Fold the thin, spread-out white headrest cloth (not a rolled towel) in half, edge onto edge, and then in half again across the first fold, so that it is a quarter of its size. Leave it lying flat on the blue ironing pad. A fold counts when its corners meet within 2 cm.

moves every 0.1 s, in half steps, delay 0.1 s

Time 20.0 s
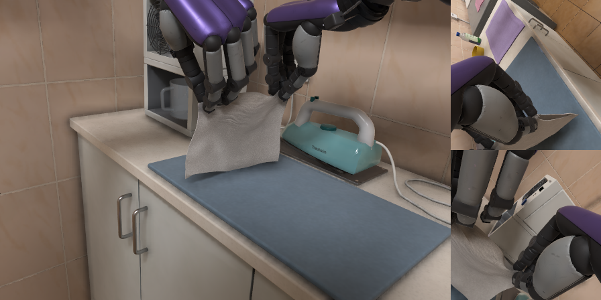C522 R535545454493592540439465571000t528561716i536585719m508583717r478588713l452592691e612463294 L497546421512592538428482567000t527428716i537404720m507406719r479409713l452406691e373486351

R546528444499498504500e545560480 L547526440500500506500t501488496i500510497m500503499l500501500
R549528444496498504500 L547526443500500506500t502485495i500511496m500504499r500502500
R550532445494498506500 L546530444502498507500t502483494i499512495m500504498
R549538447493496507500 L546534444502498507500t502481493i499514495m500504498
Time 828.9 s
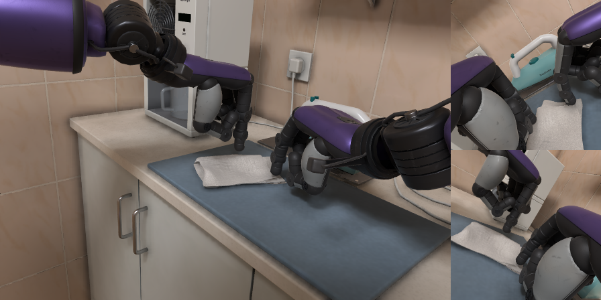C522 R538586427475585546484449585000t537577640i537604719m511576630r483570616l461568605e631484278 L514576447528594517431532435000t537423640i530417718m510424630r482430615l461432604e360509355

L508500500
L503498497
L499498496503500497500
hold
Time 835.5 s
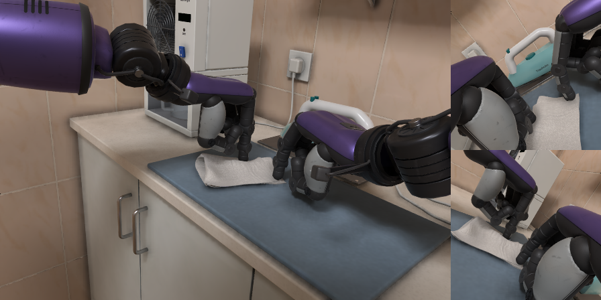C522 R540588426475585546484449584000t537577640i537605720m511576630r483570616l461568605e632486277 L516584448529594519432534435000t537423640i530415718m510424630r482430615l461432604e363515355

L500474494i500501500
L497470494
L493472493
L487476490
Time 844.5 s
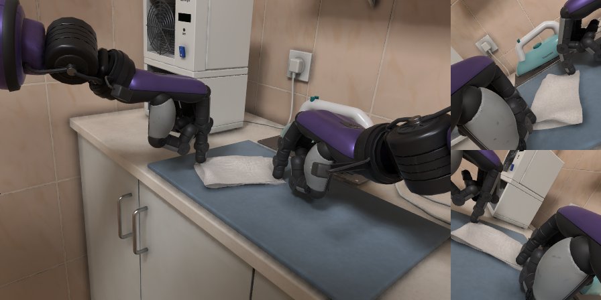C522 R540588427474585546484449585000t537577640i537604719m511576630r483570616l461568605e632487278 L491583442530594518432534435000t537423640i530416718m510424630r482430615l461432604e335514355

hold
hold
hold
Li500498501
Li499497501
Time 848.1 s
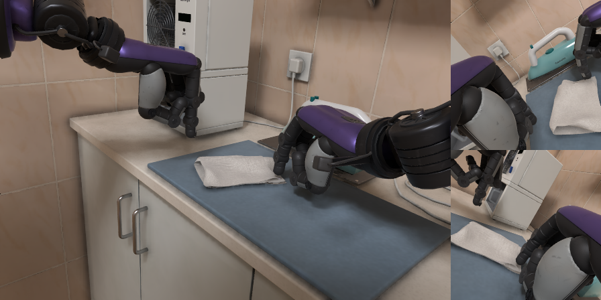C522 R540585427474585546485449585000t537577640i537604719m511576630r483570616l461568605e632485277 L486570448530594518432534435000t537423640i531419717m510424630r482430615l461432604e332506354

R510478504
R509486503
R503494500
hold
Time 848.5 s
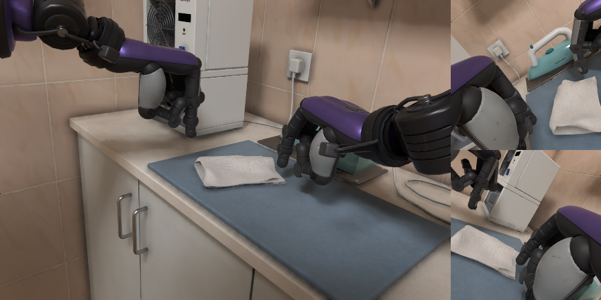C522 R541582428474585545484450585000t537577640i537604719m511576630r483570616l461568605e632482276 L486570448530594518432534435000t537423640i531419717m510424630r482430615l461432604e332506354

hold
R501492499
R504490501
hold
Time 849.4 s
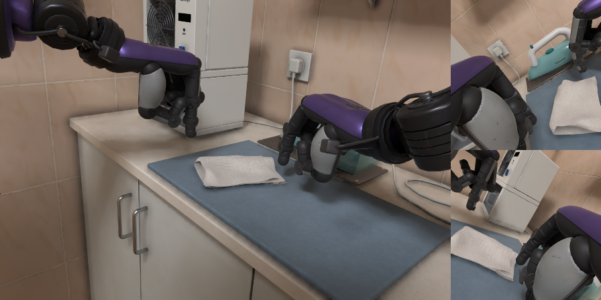C522 R542580428474585546484450585000t537577640i537604719m511576630r483570616l461568605e631481276 L486570448530594518432534435000t537423640i531419717m510424630r482430615l461432604e332506354

R550496460504480493500
R559498454506476491500
R563498452506474491500
R567500451506472491500
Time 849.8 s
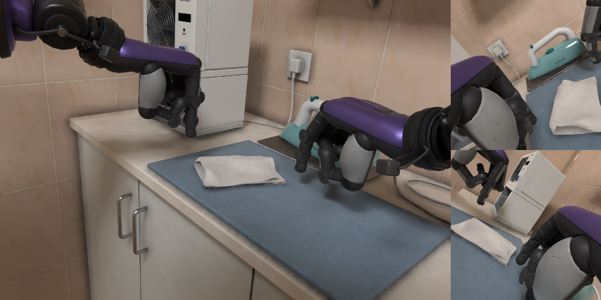C522 R552580420473585545467448579000t537577640i537604719m511576630r483570616l461568605e639488264 L486570448530594518432534435000t537423641i531419717m510424630r482430615l461432604e332506354

R567498451506474491500
R567498448506474491500e518556459
R564496448504474493500e508532477
R563498452504474493500e503514491
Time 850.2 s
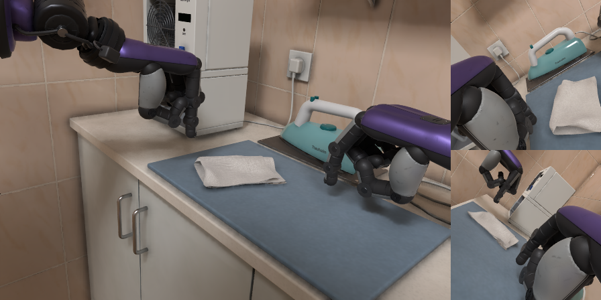C522 R566581409471585544447448567000t537577640i537604719m511576630r483570616l461568605e646501248 L486570448530594518432534435000t537423640i531419717m510424630r482430615l461432604e332506354

R559500457503476491500e499496504
R549500461501480493500e495486514
R539498468500484494500e492478526
R529502476498488493500e492480531
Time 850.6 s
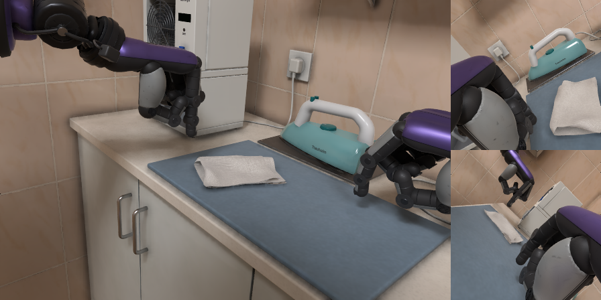C522 R577580400469585543434448555000t537577640i537604719m511576630r483570616l461568605e648502240 L486569448530594518432534435000t537423641i531419717m510424630r482430615l461432604e332506354

R518500487e491480538
R506496494496498499500
hold
hold
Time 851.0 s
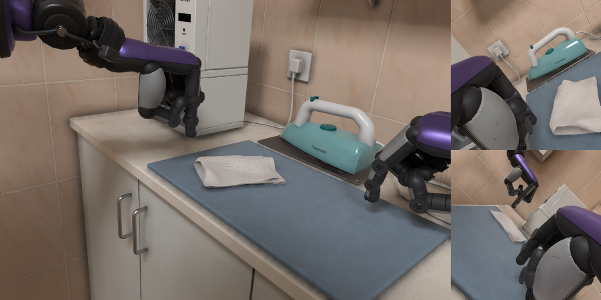C522 R580581398468585541431449552000t537577640i537604719m511576630r483570616l461568605e648501239 L486570448530594518432534435000t537423641i531419717m510424630r482430615l461432604e332506354

hold
hold
hold
R503498494
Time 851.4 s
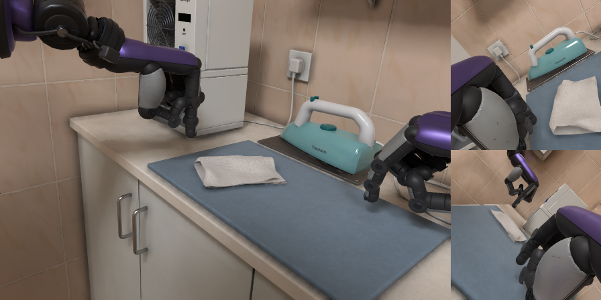C522 R580581398468586540431450552000t537577640i537604719m511576630r483570616l461568605e648500240 L486570448530594518432534435000t537423641i531419717m510424630r482430615l461432604e332506354

hold
hold
R499496496
hold
R500490489 L497492494
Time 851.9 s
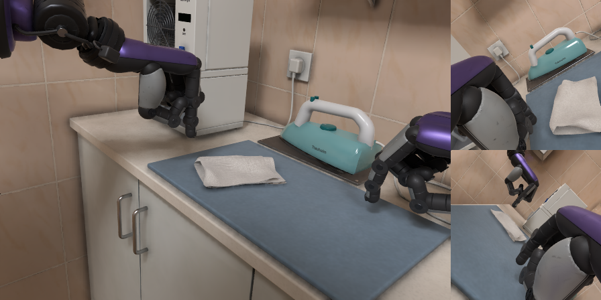C522 R580581398468586540431450552000t537577640i537604719m511576630r483570616l461568605e648500239 L486570448530594518432534435000t537423641i531419717m510424630r482430615l461432604e332506354

R500476477499504499500 L491484489499500501500
R498458462494506497500e503496483 L484472485497502503500
R496444449491508497500e505504466 L481462482496502504500
R496442446490510499500e504508467 L480462483497502506500
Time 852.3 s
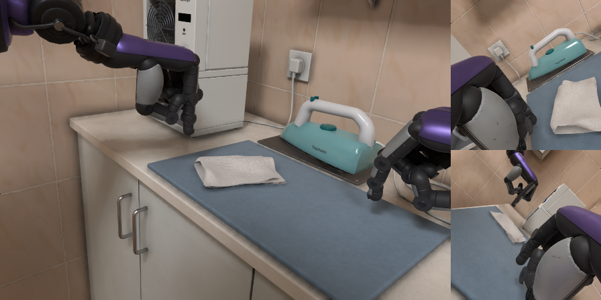C522 R580577394470587540432452555000t537577640i537604719m511576630r483570616l461568605e649501233 L484567446529594517432533435000t537423641i531419717m510424630r482430615l461432604e330504354

R498446448490510499500 L480464483496502504500
R496446446490508499500 L480466483494502506500
R495442442490508499500 L480462483494504506500
R496442441489508497500 L480458481494504506500
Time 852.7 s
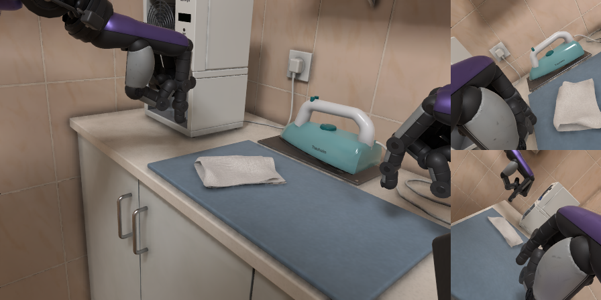C522 R579565384475590537437456564000t537577640i537604719m511576630r483570616l461568605e650509219 L479560443526595514430529435000t537423641i531419717m510424630r482430615l461432604e327498353

R495444442487508499500 L479458482494502506500
R492446445487506499500 L479462485496502504500
R495452451490506499500 L480466486496502504500
R495456456490504499500 L484470488496502504500
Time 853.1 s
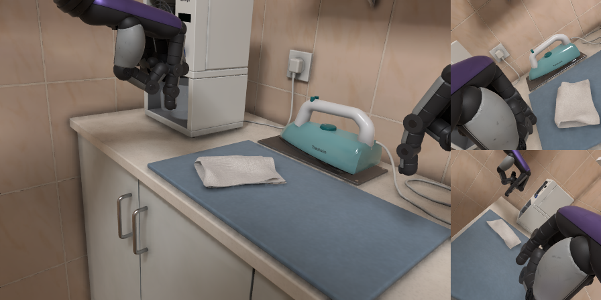C522 R579554372479592533442461572000t537577640i537604719m511576630r483570616l461568605e650519210 L475551440523597511427525436000t537423641i531419717m510424630r482430615l461432604e325493352

R495466465490502499500 L489476489
R495476476 L491484492497500503500
R497488486494498500500
R498496493 L500496497
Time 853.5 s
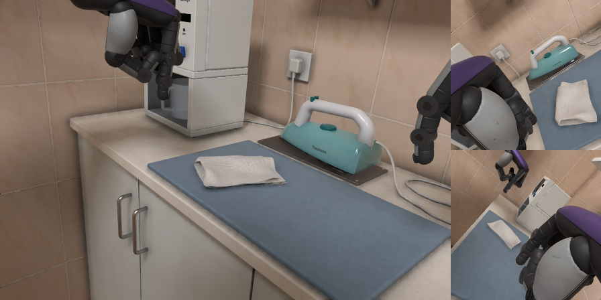C522 R579547365481594530445465576000t537577640i537604719m511576630r483570616l461568605e649523207 L472547438521597509426522436000t537423641i531419717m510424630r482430615l461432604e323490351

hold
hold
hold
hold
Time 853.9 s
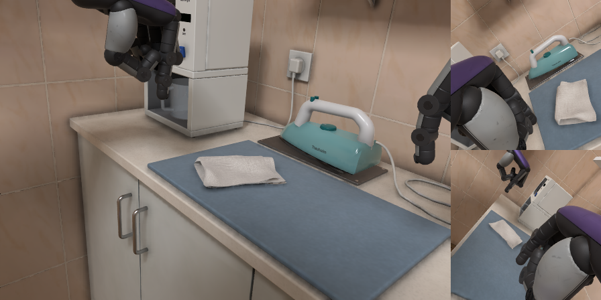C522 R578546364480594528445466576000t537577640i537604719m511576630r483570616l461568605e649522208 L472546438521598508426521436000t537423641i531419717m510424630r482430615l461432604e324490351

hold
R497498497
L500496497
hold
hold
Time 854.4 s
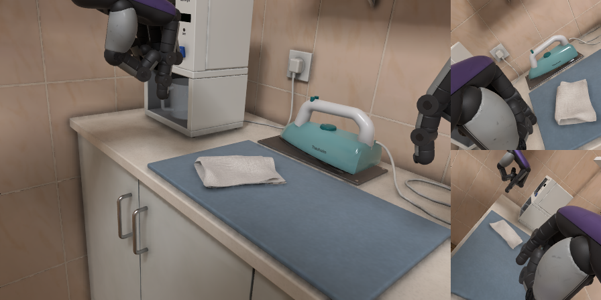C522 R578546364480594528445466576000t537577640i537604719m511576630r483570616l461568605e649522208 L472546438521597508426521436000t537423641i531419717m510424630r482430615l461432604e324490351

hold
Rt500501509i500508503m500500504
Rt497491543i501531506m499500527r500498516l500498505
Rt493455572i500546504m497530565r498507555l502494535
Rt491413562i500559497m496587579r496564590l496531576
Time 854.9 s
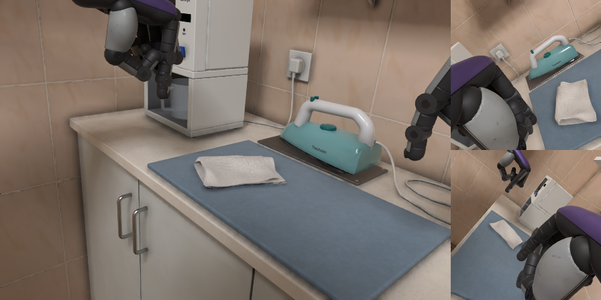C522 R578546364480594528445466576000t535574671i537626725m510575650r482568627l462566609e649522208 L472546438521597508426521436000t537423641i531419717m510424630r482430615l461432604e324490351

Rt494422530i499539495m498594555r497608574l489594573
Rt497451502i500525495m500563518r497598533l486609534
Rt499483497i500512497m500527500r499542505l496570498
Rt499493498m500514499r500516498l500528490
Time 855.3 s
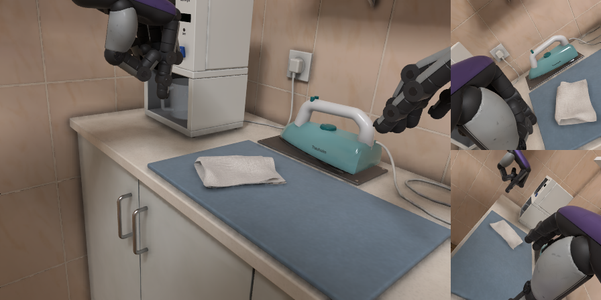C522 R578546364480594528444466576163t527485717i537678720m507672720r478675714l449664688e649522208 L472546438521597508426521436000t537423641i531419717m510424630r482430615l461432604e324490351

Rl502511495
hold
Lt500499500i499496501
Lt500499513i498480506m500500510r500500503
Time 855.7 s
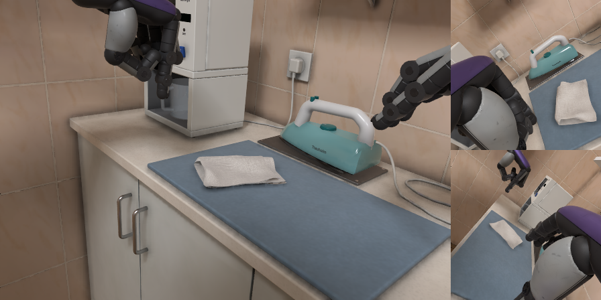C522 R578546364480594528445466576168t526481716i537681719m507683719r478683713l451680681e649522208 L472546438521597508426521436000t537423641i531419717m510424630r482430615l461432604e324490351

Lt496516555i495447509m499495538r500502527l501503512
Lt490559575i503420504m497457574r498478571l500496551
Lt491591555i505424497m495413575r496425590l494451581
Lt495575519i508451493m496405544r497400563l487397562
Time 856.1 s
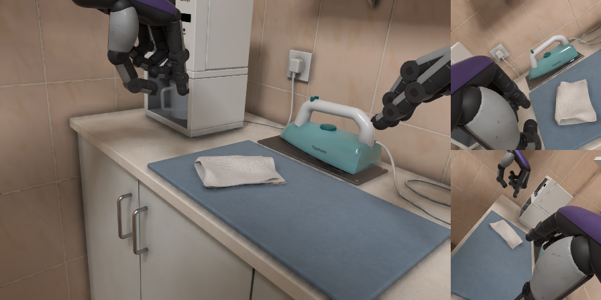C522 R578546364480594528445466576168t526481716i537681719m507683719r478683713l451680681e649522208 L472546438521598508426521436056t529460711i530355726m508401694r481422672l464434643e324490351

Lt500534499i505476495m500439511r499421522l492397519
Lt500511497i503490497m502475499r500467501l498446493
L497496497501500501500m502492499r500482498l501484493
Li501497499r499487498l501493496
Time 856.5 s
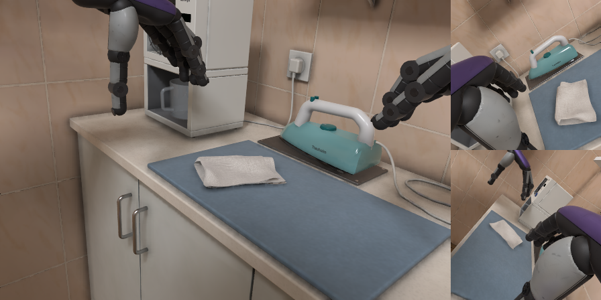C522 R578546364480594528445466576168t526481716i537681719m507683719r478683713l451680681e649522208 L472546438521597508426521436168t527516717i536319719m507319720r479328715l450327684e324490351

L500498497l500493497
Lr500497499
Ll500499500
hold
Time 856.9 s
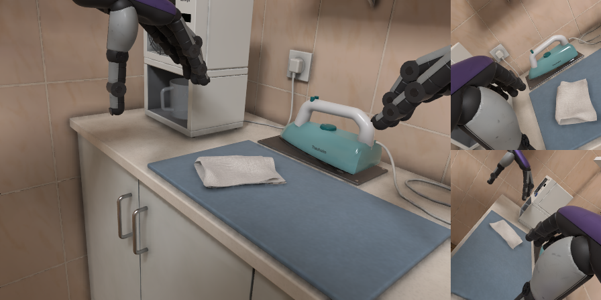C522 R578546364480594528445466576168t526481716i537681719m507683719r478683713l451680681e649522208 L472546438520598509426521436168t527518716i537317718m507317719r478316713l451319680e324490351

hold
Ll500499499
Ll500498499
hold
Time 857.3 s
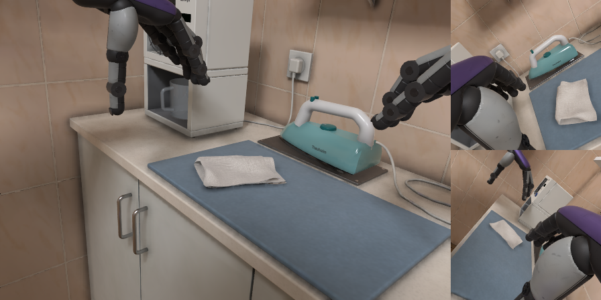C522 R578546364480594528445466576168t526481716i537681719m507683719r478683713l451680681e649522208 L472546438520598509426521436168t526518716i537317718m507317719r478316713l452322682e324490351

hold
hold
hold
hold
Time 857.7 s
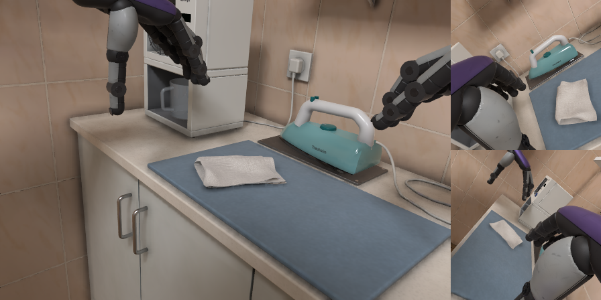C522 R578546364480594528445466576168t526481716i537681719m507683719r478683713l451680681e649522208 L472546438520598509426521436168t527518716i537317718m507317719r478316713l451319680e324490351

hold
hold
hold
hold
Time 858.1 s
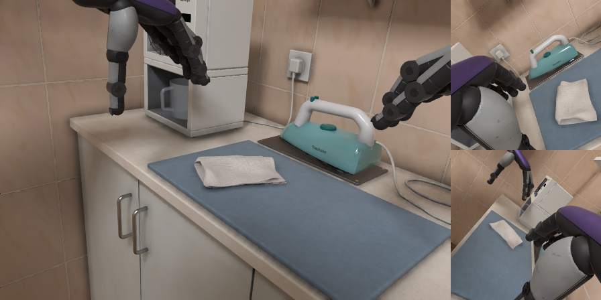C522 R578546364480594528445466576168t526481716i537681719m507683719r478683713l451680681e649522208 L472546438520598509426521436168t526518716i537317718m507317719r478316713l451319680e324490351

hold
hold
hold
hold
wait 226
done
